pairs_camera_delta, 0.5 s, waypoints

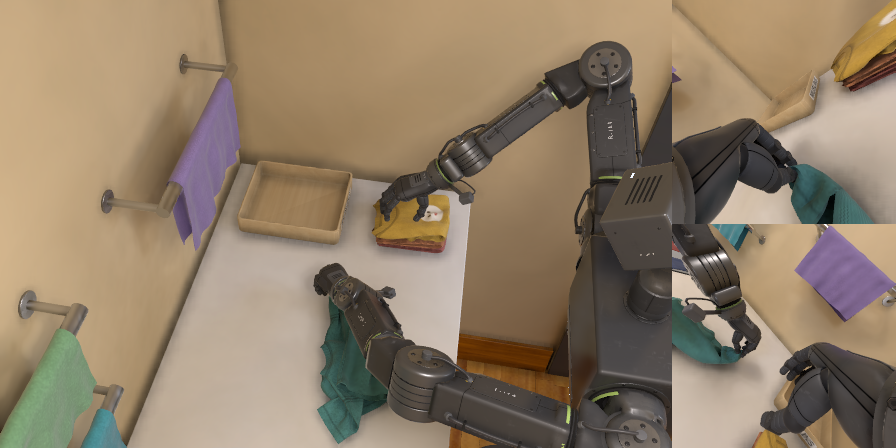R 140 -16 1515, -17 67 72, -98 -6 -18, 51, tips 13 7 104, 17 71 106, 3 71 105, -10 71 102, -24 73 92. L -3 142 1563, -12 45 88, 41 83 -37, 0, tips 12 -29 105, 19 -41 105, 3 -40 106, -11 -38 102, -23 -40 92. Base. Camera 2121, 0 -67 -75

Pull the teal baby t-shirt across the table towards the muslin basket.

R: position x=+0 y=+0 z=+0 grip=+1 thumb thumb_x=+0 thumb_y=+0 thumb_z=+0 index index_x=+0 index_y=+0 index_z=+0 middle middle_x=+0 middle_y=+0 middle_z=+0 little little_x=+0 little_y=+0 little_z=+0 | L: position x=-2 y=+5 z=+26 rotation rx=-1.0 ry=+1.7 rz=+1.3 thumb thumb_x=+4 thumb_y=-33 thumb_z=-18 index index_x=-4 index_y=+20 index_z=-11 middle middle_x=+1 middle_y=+11 middle_z=-7 little little_x=+0 little_y=-1 little_z=+0 | base forward=+0 left=+0 turn_left=+0.0
